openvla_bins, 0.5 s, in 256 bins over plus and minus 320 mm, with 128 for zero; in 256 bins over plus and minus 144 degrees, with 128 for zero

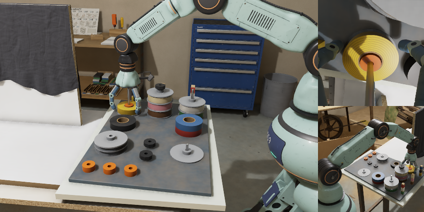R -121 -2 1140, -1 92 40, -38 37 -85, 103, tips 0 -60 147, 51 29 147, -52 29 147. Base. Camera 554, 2 -91 -41

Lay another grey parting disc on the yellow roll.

128 106 118 128 128 128 138 128 133 128 123 125 128 133 125 128 128 128 128
